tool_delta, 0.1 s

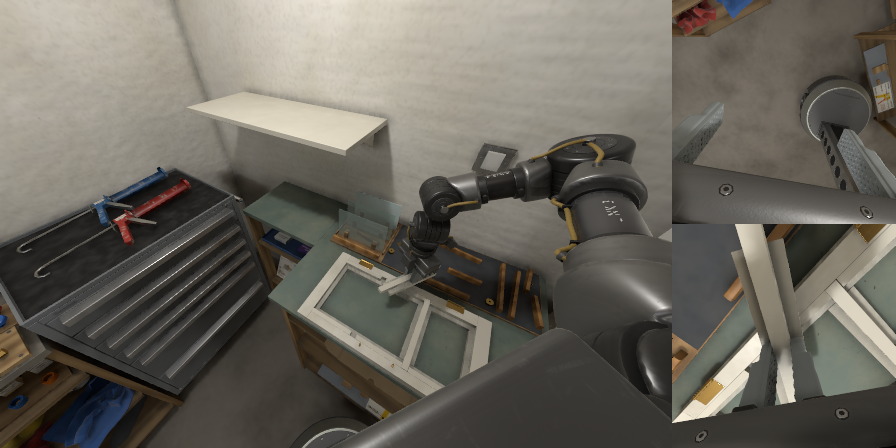R 229 582 393, 1 100 0, 41 0 -91, 15. L -592 316 37, 0 100 0, 93 0 36, 110. Base. Head -21 43. Camera 675, 0 68 73, 100 0 0

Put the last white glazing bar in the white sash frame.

R444501494500500473485 L500500500 B500500500
